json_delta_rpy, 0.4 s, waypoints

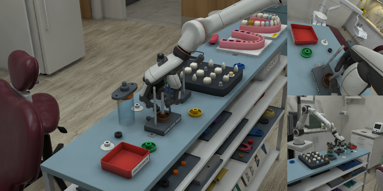R 703 9 69, -2 5 -100, 97 23 -1, 11, tips 24 44 155, 25 90 157, 9 62 105, -14 57 94, -30 56 85. Base. Camera 558 1311 802, 14 -88 -46, -99 -13 -5

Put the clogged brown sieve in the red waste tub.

{"arm": {"position": {"x": 0.2, "y": -0.2, "z": -27.3}, "rotation": {"roll": -0.1, "pitch": -0.4, "yaw": -0.1}, "thumb": {"thumb_x": 0.0, "thumb_y": -0.6, "thumb_z": 0.0}, "index": {"index_x": 0.0, "index_y": -0.4, "index_z": -0.1}, "middle": {"middle_x": -0.1, "middle_y": 0.2, "middle_z": 0.3}, "ring": {"ring_x": -0.1, "ring_y": -0.7, "ring_z": -0.6}, "little": {"little_x": -0.3, "little_y": -0.1, "little_z": 0.2}}}
